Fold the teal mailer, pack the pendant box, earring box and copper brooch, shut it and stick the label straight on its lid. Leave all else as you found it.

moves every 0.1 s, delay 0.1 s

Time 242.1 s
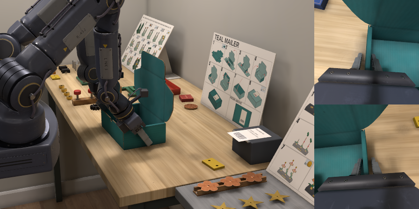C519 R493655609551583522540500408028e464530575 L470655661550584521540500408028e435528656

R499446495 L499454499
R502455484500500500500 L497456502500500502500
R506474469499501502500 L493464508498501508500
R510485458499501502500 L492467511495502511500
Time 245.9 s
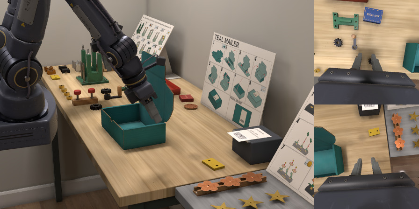C519 R500621573541590515534500406028e429505568 L451621720520598507534499406028e398505682

B503520500
hold
hold
hold
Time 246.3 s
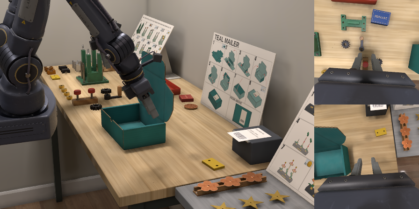C519 R498621580541590515534500406028e427505578 L449621727520598507534499406028e396505692

hold
hold
hold
hold
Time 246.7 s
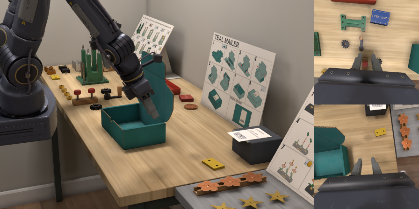C519 R498621580541590515534500406028e427505577 L449621727520598507534500406028e396505692

L519505501500481500540
L539511502501462500540
L548515502502456500540
L547514501501455499540
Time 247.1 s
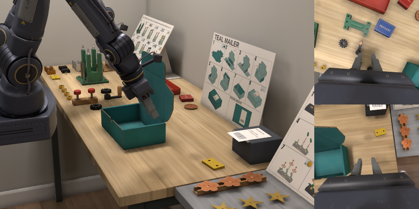C519 R498621580541590515534500406028e427505577 L461625727515598514565501424028e407511683

L545513501501455498540
L545513502501455498540
L546514502501454499530
L544517501501456499500e538562494
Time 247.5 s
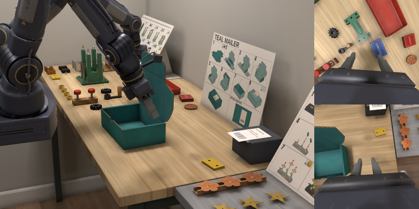C519 R498621580541590515534500406028e427505577 L481631728504597523598501482068e428532667

L533526500501467499500
L520532500501479499500
L509521501500490499500
hold
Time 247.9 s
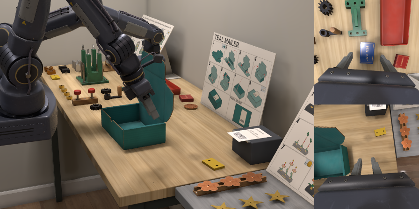C519 R498621580541590515534500406028e427505577 L494642727493597524597501525083e441555666

L500499501500500499500
hold
L499499501
hold
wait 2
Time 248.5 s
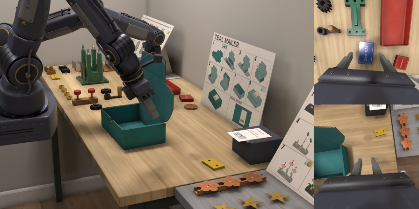C519 R498621580541590515534500406028e427505577 L494642728493597524597500526083e442557667

hold
hold
L499499501
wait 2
L498510500
L498522500
L498525500
L498523500
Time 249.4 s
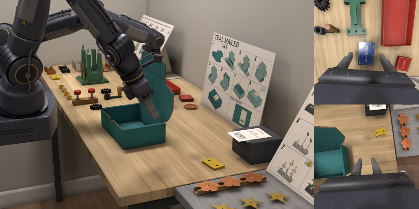C519 R498621580541590515534500406028e427505577 L494647728493597524597500526083e443559668

L499520500
L499518500
L499511501
hold
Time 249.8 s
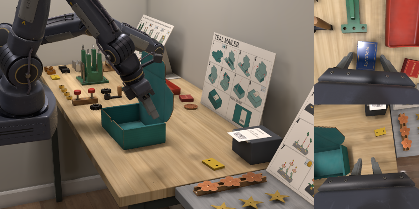C519 R498621580541590515534500406028e427505577 L494656728493597524597501526083e444564668

hold
hold
L499499500500500499464
hold
hold
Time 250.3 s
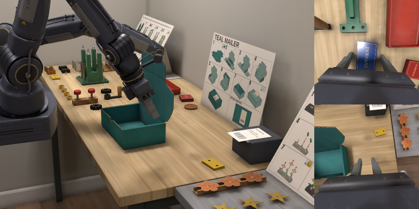C519 R498621580541590515534500406028e427505577 L494657728494597524597500526083e444564669

hold
hold
hold
hold
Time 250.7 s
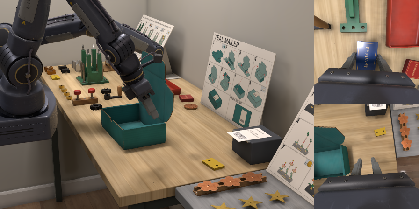C519 R498621580541590515534500406028e427505577 L494657728494597524597500526058e444564668

hold
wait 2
L499494500e500501498
L498485500
L498467500
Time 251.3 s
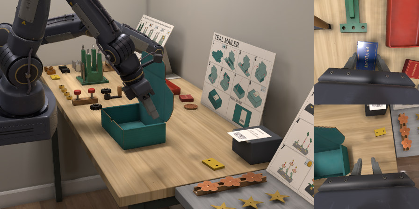C519 R498621580541590515534500406028e427505577 L494656728494597524597500526056e444564668

L499451498500501500500
L497442490500505501500
L494441481500510501500e480465482
L490445468500516500500e473464473
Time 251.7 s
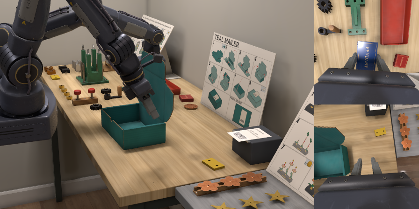C519 R498621580541590515534500406028e427505577 L493638726495597524597500522056e440552665

L484450458500521500500
L473465452500527500500
L462480450500531500500
L453498454500531501500
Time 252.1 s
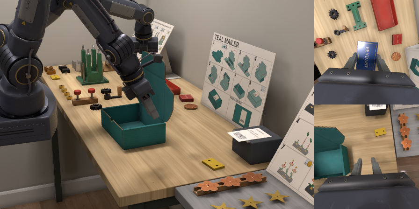C519 R498621579541590515534500406028e427505577 L487618709503597524600499492056e424535652

L449510457500530501500e451471480
L452517457500530501500e455477486
L458519454500530500500e460481492
L473520446500529500500
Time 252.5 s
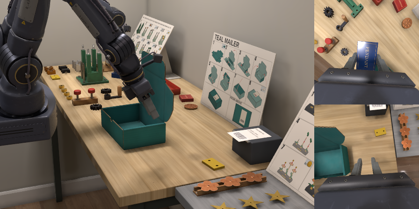C519 R498621580541590515534500406028e427505577 L467621689513597521586500448056e402521643

L492518441500526501500
L511515440500523501500
L525512443499519500500
L531511443499517500500
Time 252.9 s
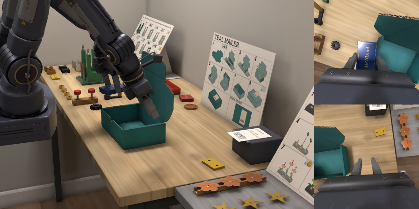C519 R498621579541590515534500406028e427505577 L462629665520597515558501419056e394520638

L531509448499515500500e514522484
L519505469499508499500e509514490
L506501490499502499500e504504498
hold
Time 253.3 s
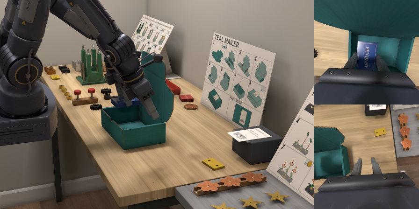C519 R498621579541590515534500406028e427505577 L474633644522597510540501409056e399528632

hold
L499499501500500500500
hold
L502509501
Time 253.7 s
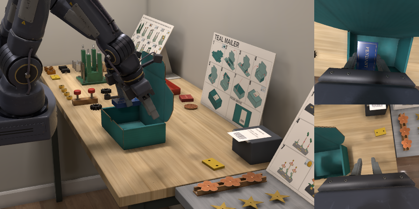C519 R498621580541590515534500406028e427505577 L474633644522597510540500409056e399528633

L506527503
L506542504
L503546503
L500539501
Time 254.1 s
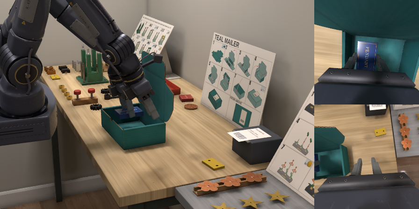C519 R498621580541590515534500406028e427505577 L476643645522597510541500409056e406533632

L498527500
L498515501
hold
hold
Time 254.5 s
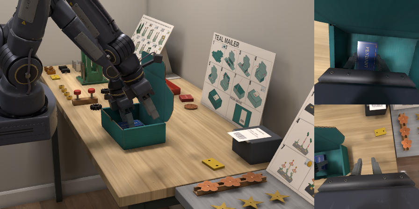C519 R498621580541590515534500406028e427505577 L476656645522597510540500409056e412540631

L499499500500499500500
hold
hold
L499499501500500500512
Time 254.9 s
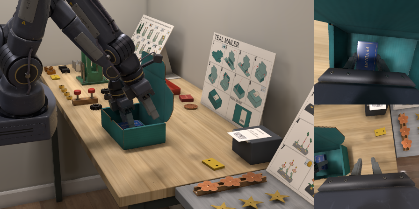C519 R498621580541590515534500406028e427505577 L476656645522597510541500409056e412541631

hold
hold
hold
hold
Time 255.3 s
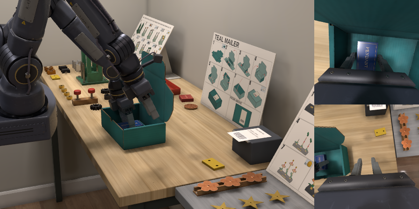C519 R498621580541590515534500406028e427505577 L476656645522597510541500409068e412541631

hold
L499487501
L499466501e483483500
L497450502
L494446506
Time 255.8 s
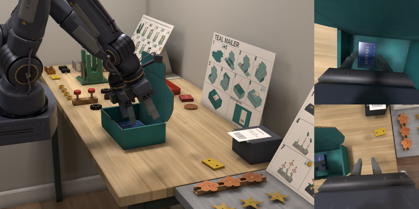C519 R498621580541590515534500406028e427505577 L476647645522597510541500409068e409537631

L486458521500501499500
L475477540501502498500
L466490554501502498500
L463495557501502498500
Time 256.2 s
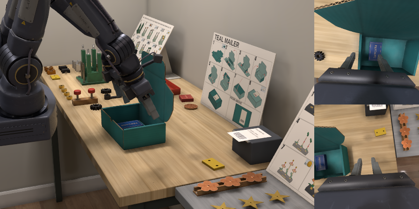C519 R498621580541590515534500406028e427505577 L469632657524597510539500408068e399523639

L466497560501503498500e497474544
L473497561501504498500
L489498563501504497500
L512498560502505495500
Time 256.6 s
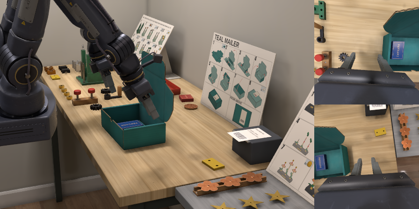C519 R498621580541590515534500406028e427505577 L456631683528596509535499406068e398511659

L532499554502506495500
L546499548502506495500
L554499541502506495500
L557500534502505495500
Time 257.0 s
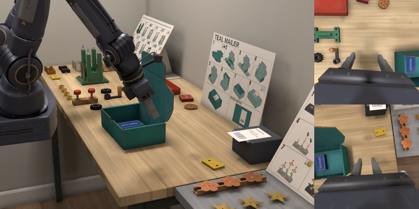C519 R498621580541590515534500406028e427505577 L472631705536593509526499403068e407511682

L560501531501504496500
L561502527501503496500
L562503524501503497500e534533511
L563504522500503497500e535538509
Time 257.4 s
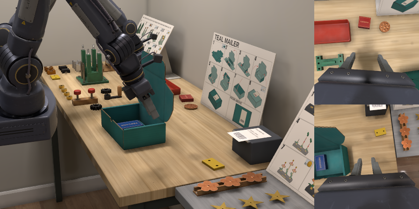C519 R498621580541590515534500406028e427505577 L498632718541591508520500402068e421521692

L564504522500502497500
L563504521501502497500
L553511517501502498500
L537524511
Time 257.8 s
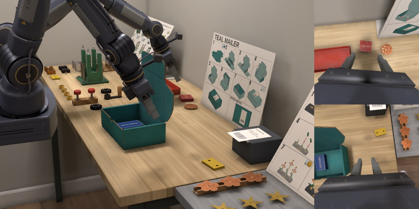C519 R498621580541590515534500406028e427505577 L525634728544590508517500401068e435539696

L520525506
L508513501
L501502498
L499499498500501499500
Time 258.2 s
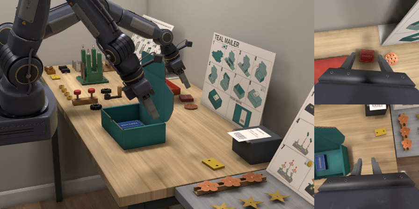C519 R498621580541590515534500406028e427505577 L533642731544589508516500401068e442554700

hold
hold
L499499499500500500517
hold
hold
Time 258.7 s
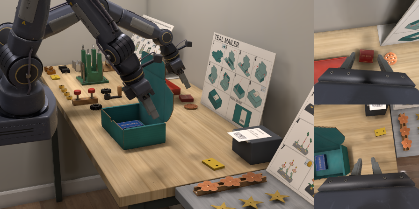C519 R498621580541590515534500406028e427505577 L533642730545589507515500401068e442554700

hold
hold
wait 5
L499506501
L499517501500501499500
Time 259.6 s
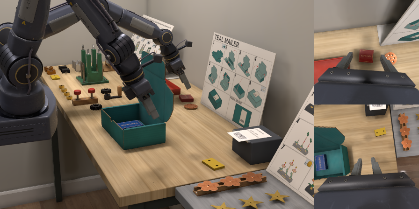C519 R498621580541590515534500406028e427505577 L533642730545589507515500401085e442554700

L500523500
L499523500499501500500
L499520500
L499520500
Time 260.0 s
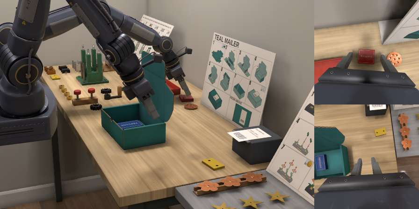C519 R498621580541590515534500406028e427505577 L533650730545589506514500401085e443559701

L499515500
hold
hold
hold
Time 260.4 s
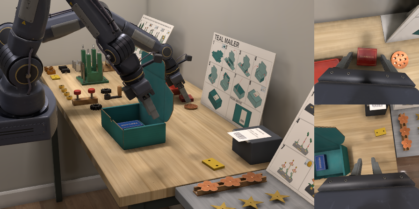C519 R498621580541590515534500406028e427505577 L533657730545589506514500401085e444563702

L499499500
L499499500500500500464
hold
hold
hold
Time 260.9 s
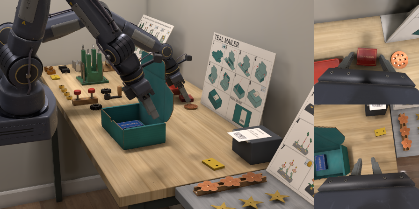C519 R498621580541590515534500406028e427505577 L533657730545589506514500401071e444563702

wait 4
L499500500500500500490
hold
Le498501506
L499497500
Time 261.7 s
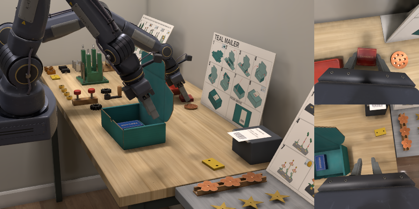C519 R498621580541590515534500406028e427505577 L534657730545589506514500401056e444564702

L498492501
L499480501
L498463500
L492452497
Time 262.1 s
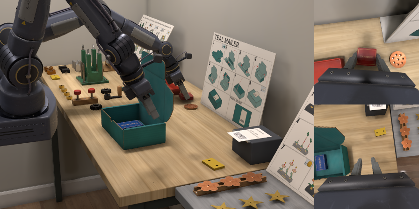C519 R498621580541590515534500406028e427506577 L533653730545589506514500401056e443561704

L478453492500499500500
L462463487500498500500
L447478482500498500500
L439491479500498501500
